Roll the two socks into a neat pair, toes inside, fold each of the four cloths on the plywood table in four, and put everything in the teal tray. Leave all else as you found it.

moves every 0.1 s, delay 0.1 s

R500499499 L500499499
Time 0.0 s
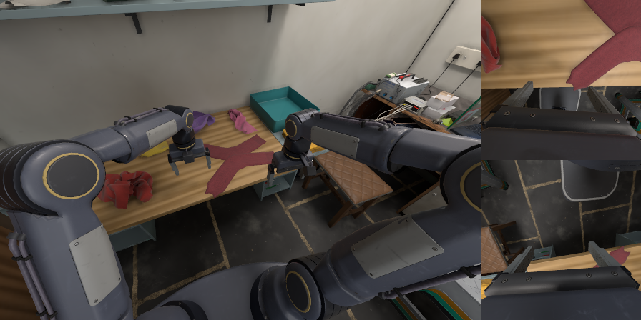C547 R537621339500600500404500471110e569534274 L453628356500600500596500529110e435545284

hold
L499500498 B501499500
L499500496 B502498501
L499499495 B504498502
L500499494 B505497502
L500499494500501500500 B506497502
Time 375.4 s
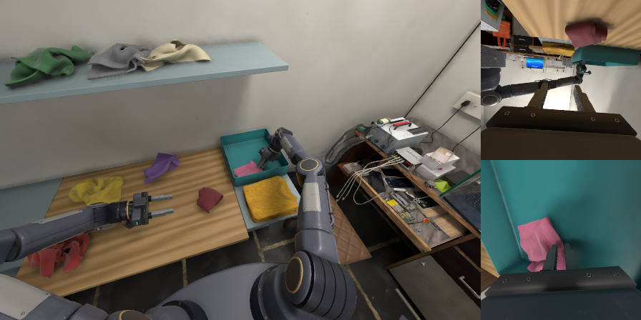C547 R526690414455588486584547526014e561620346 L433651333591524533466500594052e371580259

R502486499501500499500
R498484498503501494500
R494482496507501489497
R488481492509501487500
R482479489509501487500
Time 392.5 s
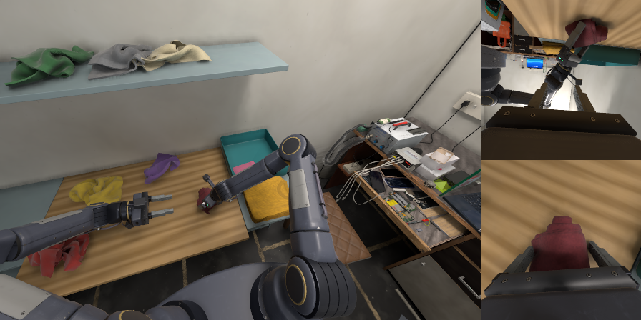C547 R458694363456584533560500580110e543594347 L433651333591524533466500594052e372580260

hold
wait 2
R501501499501500499497
hold
hold
R502501500500501500497
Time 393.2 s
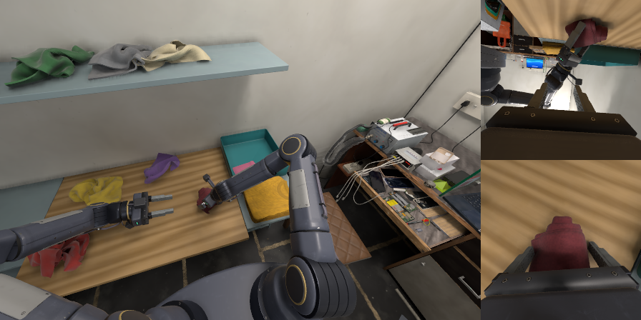C547 R458694363456583533560500580110e543594347 L433651333591524533466500594052e372580260

hold
R502500500501500499497
R501500500
R501501500501500499497
hold
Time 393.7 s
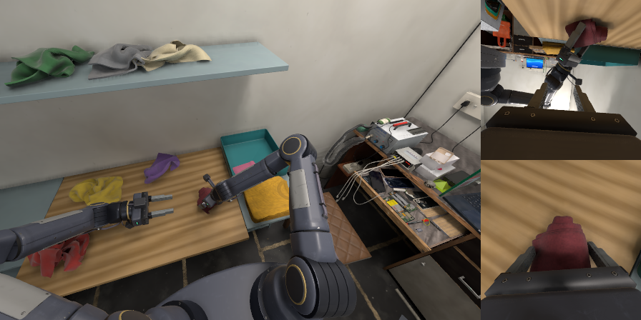C547 R458694363456583533560501580105e544594347 L433651333591524533466500594052e372580260

R502500500500500499497
hold
R502501500501500499497
hold
R502501500501500500497
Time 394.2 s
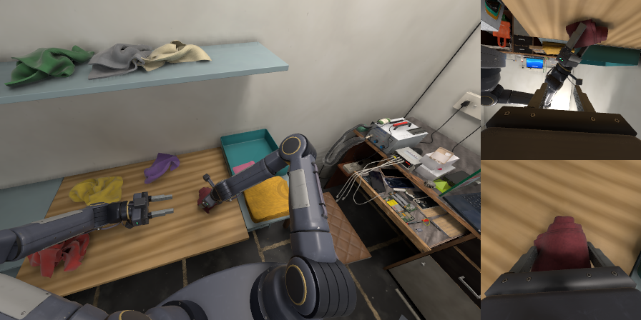C547 R458694363456584532560501580097e543594347 L433651333591524533466500594052e372580260

hold
R502500500500501499497
hold
R502501500501500499497
hold
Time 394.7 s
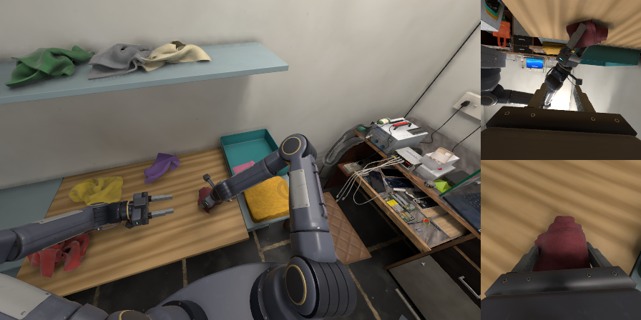C547 R458694363456584532560501580091e543594347 L433651333591524533466500594052e372580260

R502500500501500499497
hold
R502501500501500499497
hold
R502501500500500500497
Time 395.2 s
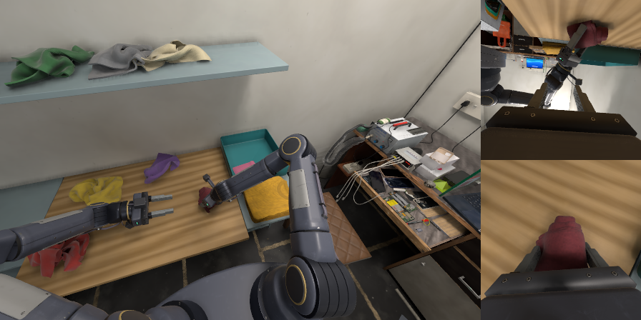C547 R458694363456583533560500580084e543594347 L433651333591524533466500594052e372580260

hold
R502501500501501499497
hold
R502501500500500499497
hold
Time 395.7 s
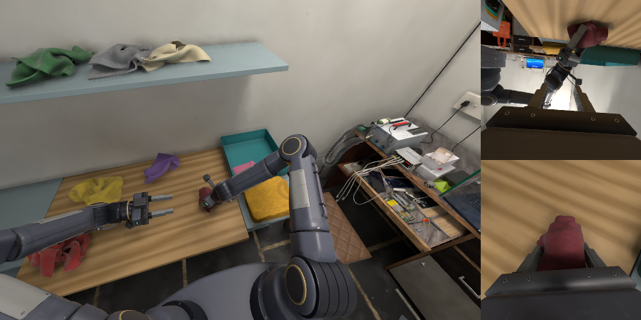C547 R458694363456583533560501580076e544594347 L433651333591524533466500594052e372580260

R502501501501500499497
hold
R502501500501500499497
hold
R502501500500500499497
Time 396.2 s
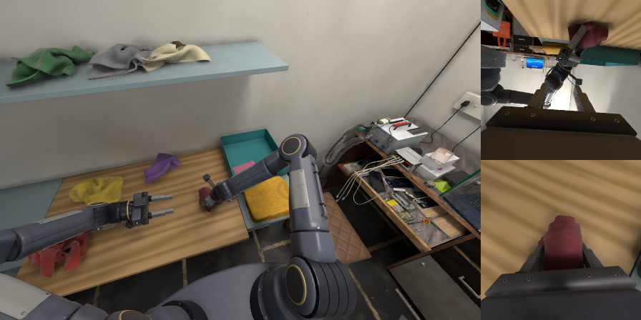C547 R458694363456583533560501580071e543594347 L433651333591524533466500594052e372580260

hold
R502501500501500499497
hold
R502501500500501500497
hold
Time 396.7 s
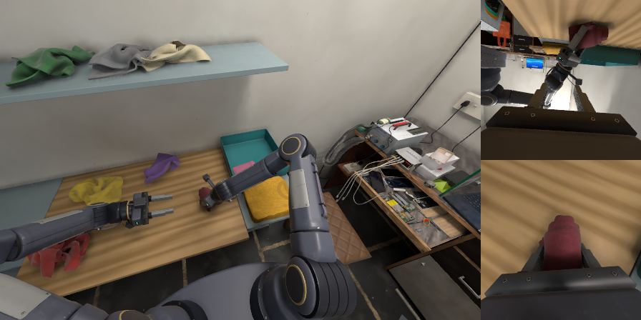C547 R458694363456583533560500580066e543594347 L433651333591524533466500594052e372580260

hold
R502501500501500499500
hold
hold
R502500500500500499497
hold
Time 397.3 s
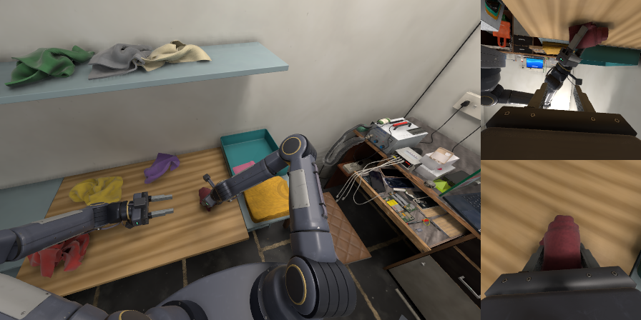C547 R458694363456583533560501580063e543594347 L433651333591524533466500594052e372580260

R502498500
R501496499501500500497
R501493499501500500497
R501490500
R501487500500500500497
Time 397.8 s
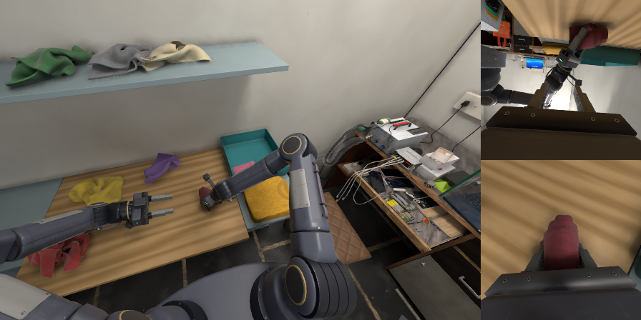C547 R458692363456584533560500580058e544593346 L433651333591524533466500594052e372580260

R501485500
R501483499500500500497
R501483499
R501489499500500500497
hold
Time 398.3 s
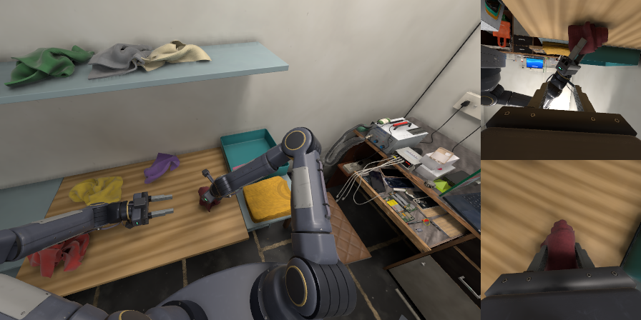C547 R458685364456584533560500580052e544585344 L433651333591524533466500594052e372580260

R501499500
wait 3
R500500499500500500540
R500501498500500500540
R500504498500500500540
R500507498500500500540
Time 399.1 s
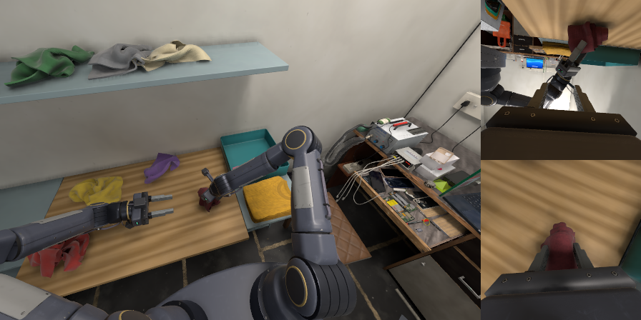C547 R458684364456584533560500580049e543584344 L433651333591524533466500594052e372580260

R500511499500500500540
R500514499500500500527
R500517499
R501518499
R501512500
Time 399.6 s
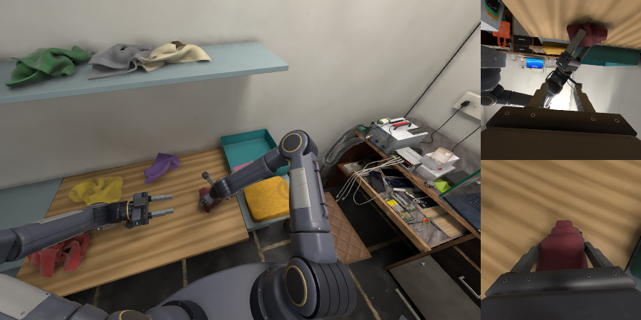C547 R457692363456584533560500580098e542592346 L433651333591524533466500594052e372580260

hold
hold
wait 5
R501499498
hold
hold
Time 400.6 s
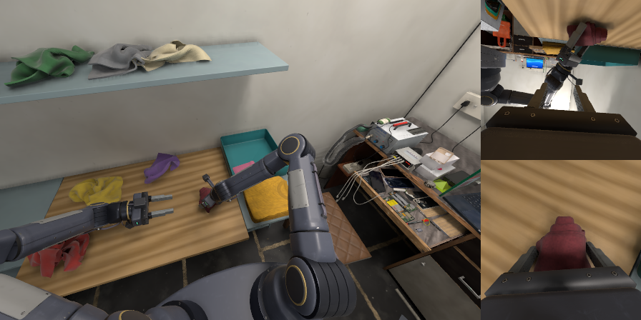C547 R457694363456584533560500580098e542593346 L433651333591524533466500594052e372580260

hold
hold
R500500499500500500497
hold
hold
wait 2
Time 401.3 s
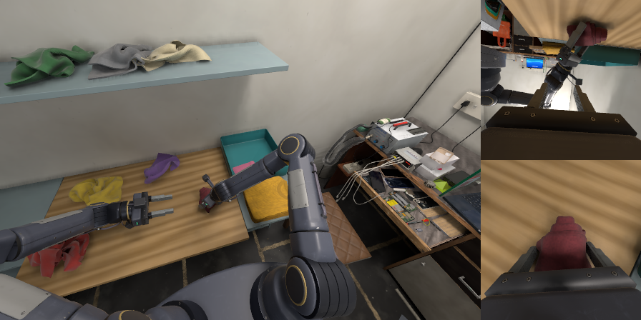C547 R457694363457584533560500580095e542593346 L433651333591524533466500594052e372580260

R501499499500500501497
hold
R501499499500500500497
hold
R501499500500500500497
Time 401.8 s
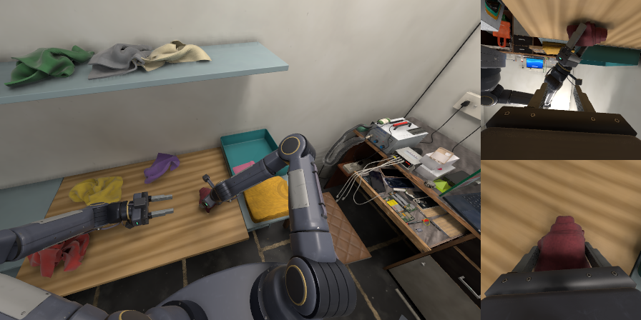C547 R457694363456584533560500580090e543594346 L433651333591524533466500594052e372580260

R501500500
R501500500500500500497
hold
R500499499500500500497
hold
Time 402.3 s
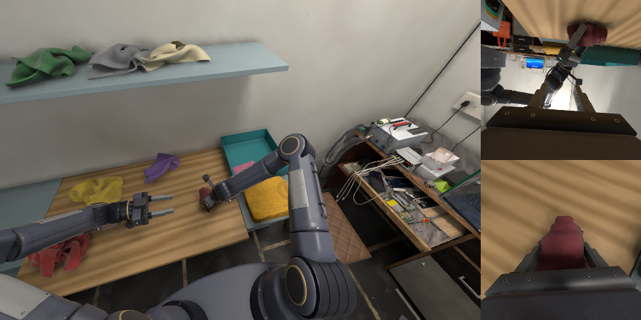C547 R457694363456584533560500580081e542593346 L433651333591524533466500594052e372580260

R501499499500500500497
hold
R501500499500500500497
hold
R501500499500500500497
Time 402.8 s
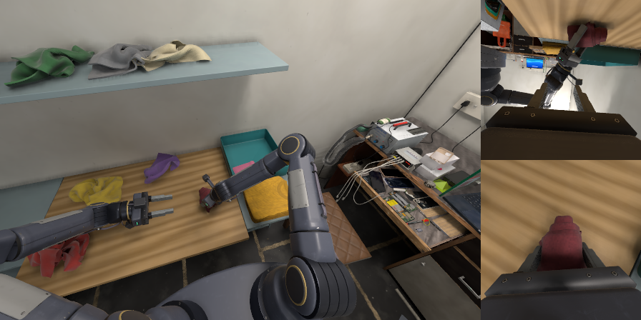C547 R457694363456584533560500580075e542593346 L433651333591524533466500594052e372580260

hold
R500499499500500500497
hold
R501499500500500501497
hold
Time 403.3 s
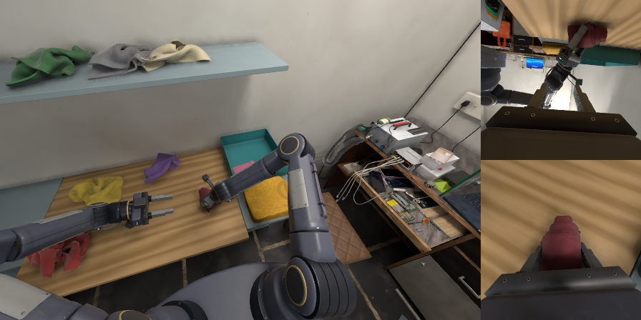C547 R457694363457584533560500580067e542593346 L433651333591524533466500594052e372580260

R501500499500500500497
hold
R501500499501500500497
hold
R501499499500500500497
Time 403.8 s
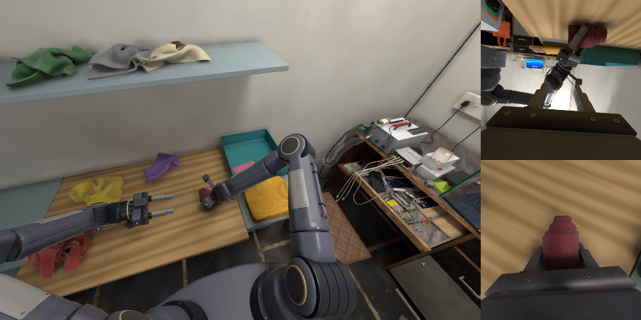C547 R457694363456584533560500580061e543594346 L433651333591524533466500594052e372580260

hold
R500499500500500500497
hold
R501500499500500500497
hold
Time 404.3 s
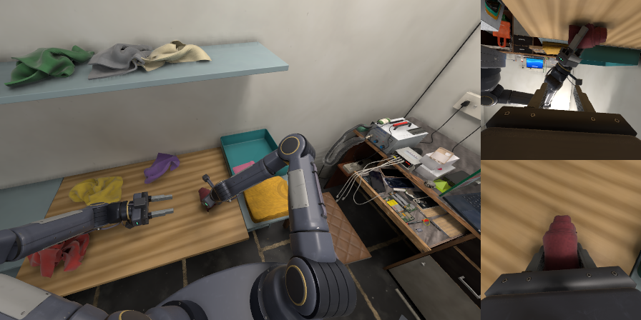C547 R457694363456584533560500580053e542593346 L433651333591524533466500594052e372580260

R501500499500500500497
hold
R501499500500500500497
hold
R501499499500500500497
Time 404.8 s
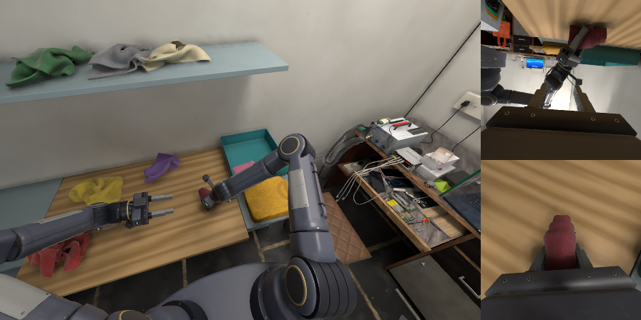C547 R457694363456584533560500580048e542593346 L433651333591524533466500594052e372580260

hold
R500500499500500500497
hold
R501500499500500500497
R501499499
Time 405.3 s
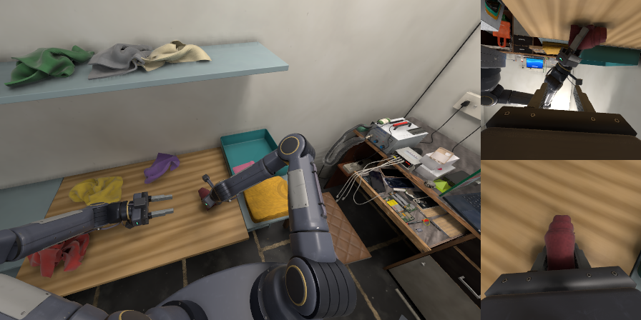C547 R457694363457584533560500580040e542593346 L433651333591524533466500594052e372580260

R501499499500500501497
hold
R501500500500500500497
hold
R501500500500500500497
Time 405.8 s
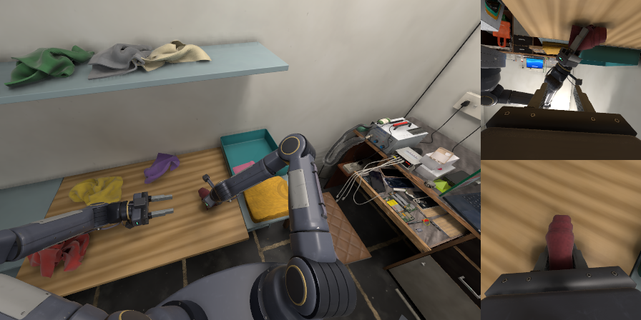C547 R457694363456584533560500580036e543593346 L433651333591524533466500594052e372580260

hold
R501500499500500500497
hold
R500499499500500500497
hold
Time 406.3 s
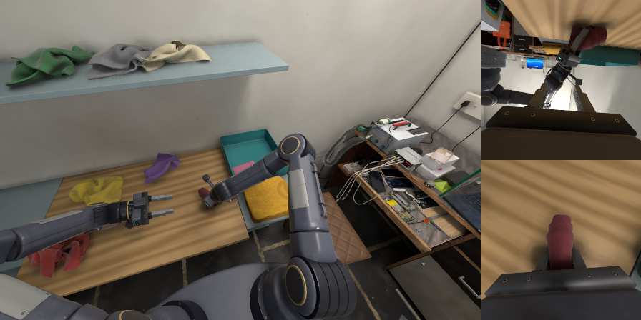C547 R457694363456584533560500580031e542593346 L433651333591524533466500594052e372580260

R501500499500500500497
hold
R501500500500500500497
R501495500
R501486501501500500497
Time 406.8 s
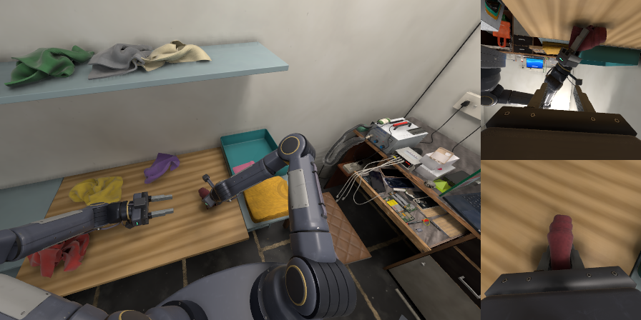C547 R457694363456584532560500580028e542593346 L433651333591524533466500594052e372580260

R502479501
R502475501500500500497
R502475501
R502475501500500500497e504481492
R502480501e504486494
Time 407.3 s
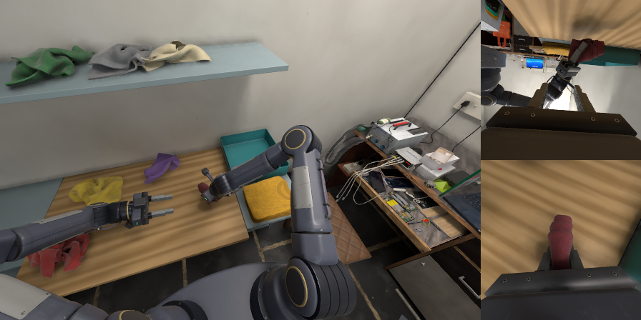C547 R458683364456584533560500580025e543583343 L433651333591524533466500594052e372580260

R502489500500500500497e502492497
Re499498499
R500500499500500501497
hold
R501499500500500500497
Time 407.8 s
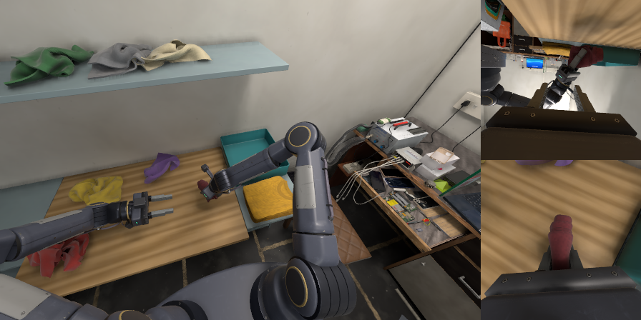C547 R458678364456584533560500580025e544579342 L433651333591524533466500594052e372580260

hold
R501499499500500500497
hold
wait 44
B502500500
B511500500
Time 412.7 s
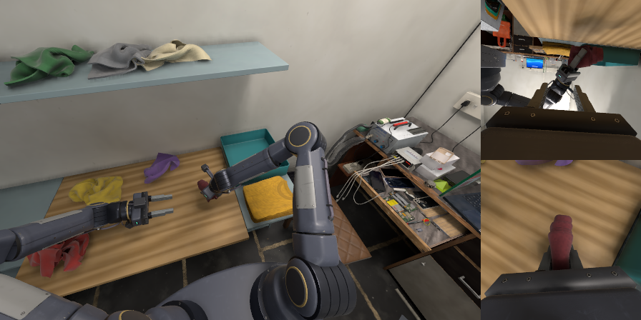C547 R458678364456584533560500580025e544579342 L433651333591524533466500594052e372580260

B526500500
R500501502 B540500500
B546500499
B543500499
B530500500
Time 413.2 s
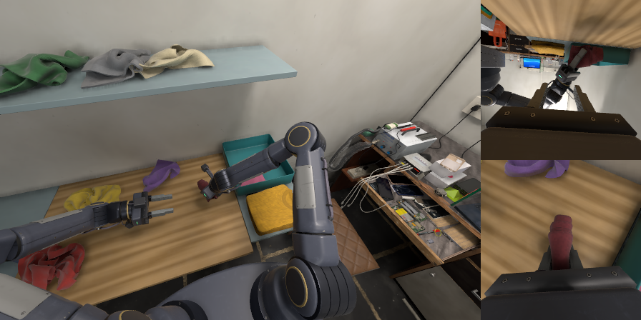C547 R458679364456584532560501580025e545579340 L433651333591524533466501594052e372580259

B514500500
hold
hold
hold
hold
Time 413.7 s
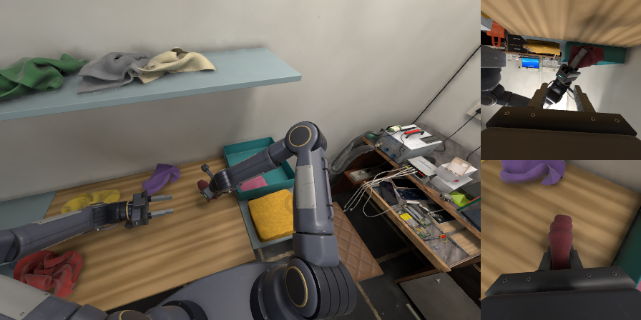C547 R458678364456584533560500580025e544579342 L433651333591524533466500594052e371580260

hold
hold
hold
R509486509500504500500
R518474519500508500500
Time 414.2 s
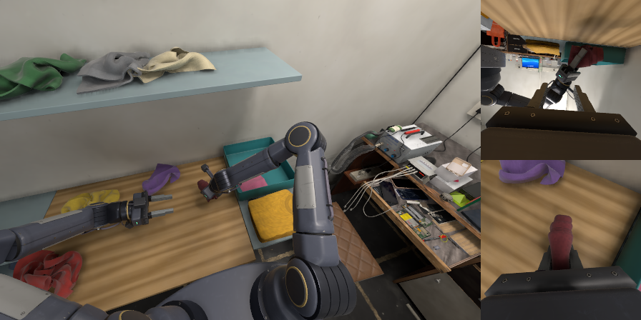C547 R459677366457584533561500579025e545577341 L433651333591524533466500594052e372580260

R523470524500510500500
R524474525500510500500
R524480526500510500497
R525487528500510500500
R529493531501511500500
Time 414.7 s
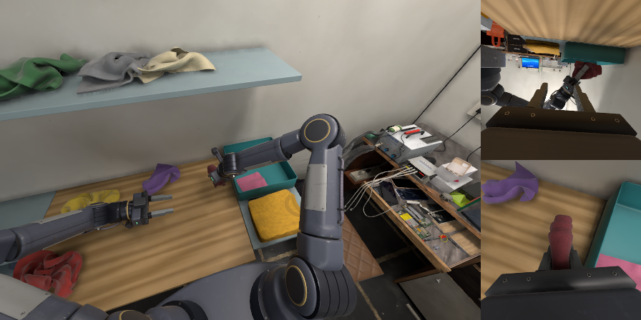C547 R470665378463584540573501568025e551569336 L433651333591524533466500594052e372580260

R533498534501513499500
R537500536500515499497
R539501538500515500500
R538501538500514501497
R535501538500514500500
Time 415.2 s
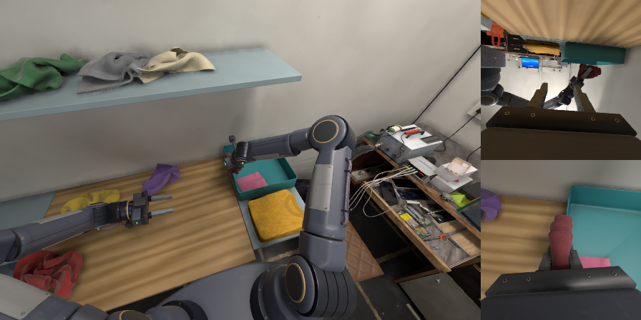C547 R490665399475584548589500546024e558571335 L433651333591524533466500594052e372580260

R527501536501514500497
R519502533501514500500
R510506530500509500497
R504511528
R501519525501501500497
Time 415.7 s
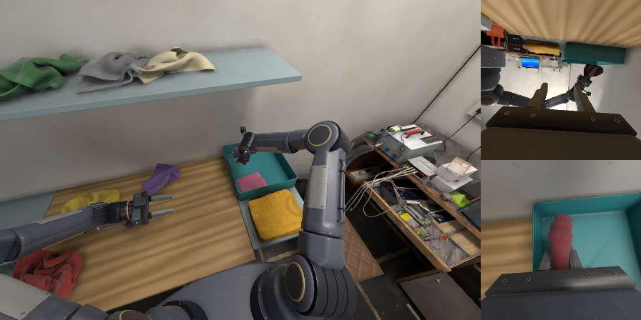C547 R498667416484584552596500530024e557576339 L433651333591524533466500594052e372580260

R500524523
R499527520
R499526515
R500526510
R500525506
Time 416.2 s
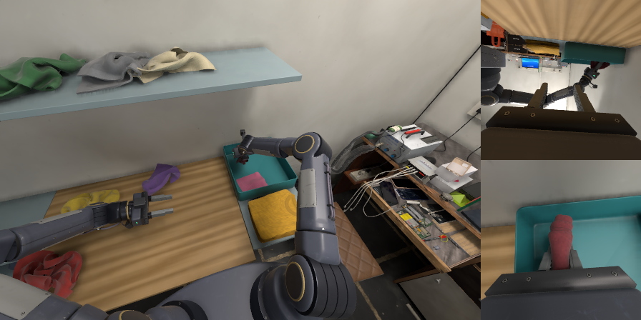C547 R497682427484584552596500529024e552593345 L433651333591524533466500594052e372580259

R500525503500500500500
R499523502
R500515501
hold
hold
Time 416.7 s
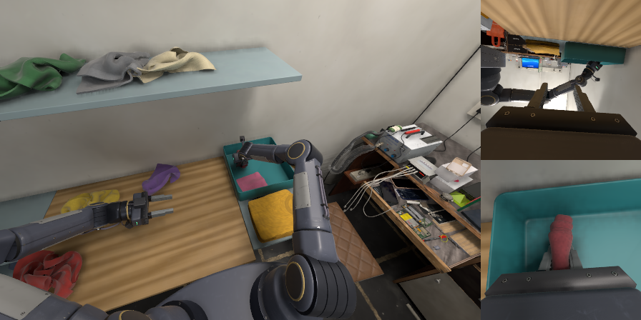C547 R497692428484584552596500530024e550600347 L433651333591524533466500594052e372580259

hold
hold
R500500499500500500515
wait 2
R500500500
R500500501
R500499502
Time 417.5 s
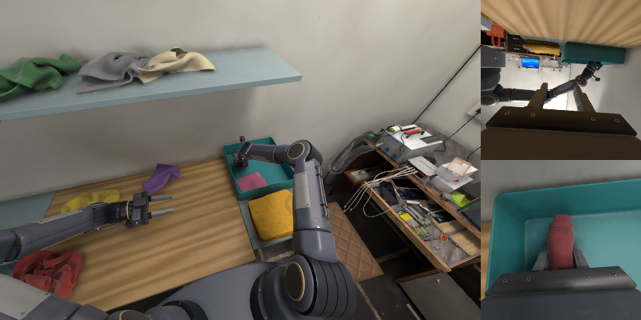C547 R497692428484584552596500530039e550601347 L433651333591524533466500594052e372580259

R500499503
R499499504
R499499505
R498499506
R498499507
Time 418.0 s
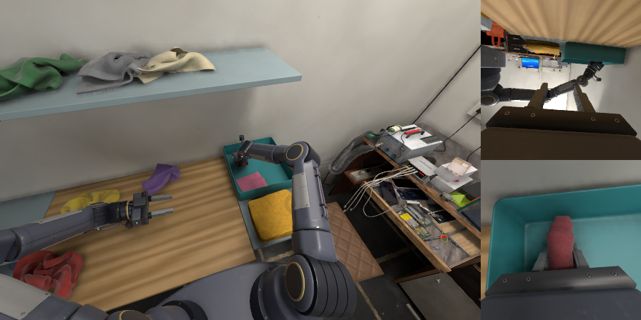C547 R496692431484584552596500530039e549603348 L433651333591524533466500594052e372580259

R498500507
R498499508
R498499508
R498499505
hold
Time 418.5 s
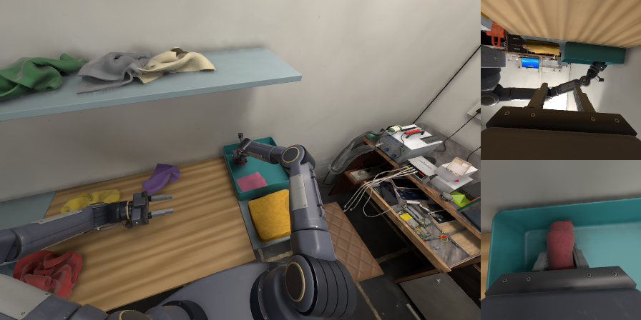C547 R495692435484584552596500530039e546607348 L433651333591524533466500594052e372580259

hold
hold
R501499501
R500499503501500500500
R499500504
R499500504502500501500
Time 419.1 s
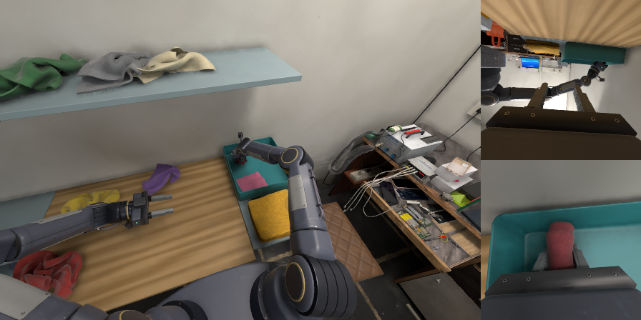C547 R494692437484584553596500530039e545608348 L433651333591524533466500594052e372580259

R499499504
R500499504
R499499504501500500500
R499499504502500500500
hold
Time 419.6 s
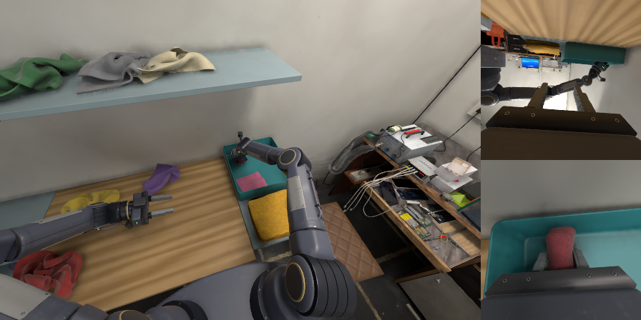C547 R494692439483582554596500530039e544610349 L433651333591524533466500594052e372580259

hold
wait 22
R500499500500500500529
hold
hold
hold
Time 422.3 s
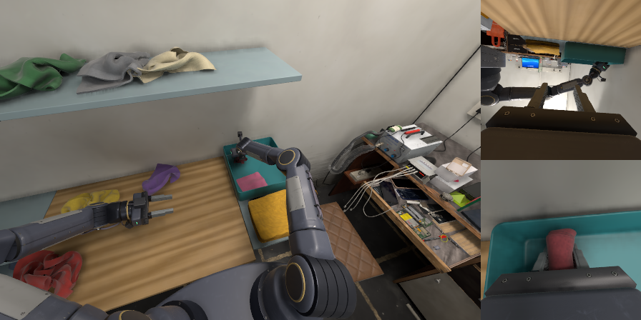C547 R494692440483582555596500530039e544611349 L433651333591524533466500594052e372580259

hold
hold
hold
hold
R501498498
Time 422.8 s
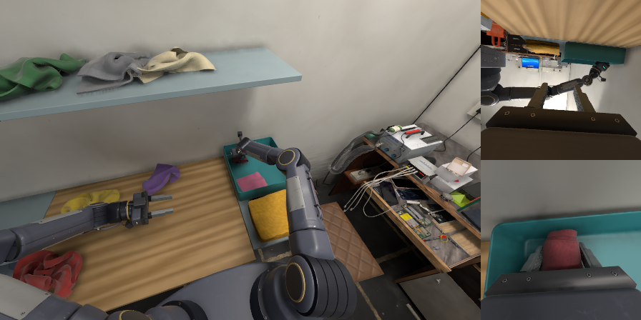C547 R494692440483582555596500530068e544611349 L433651333591524533466500594052e372580259

R502496496
R503492494500500500504
R504487491
R504482488500500500506
R504479486
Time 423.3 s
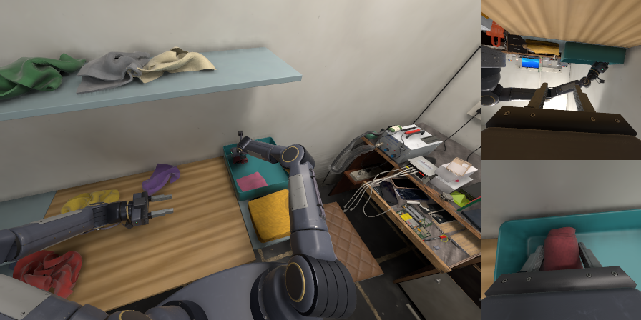C547 R495687436483582555595500530068e547604348 L433651333591524533466500594052e372580259

R504476484
R503473481502500501500
R502470477503500501500
R499464472503500501500
R498464472503500501500
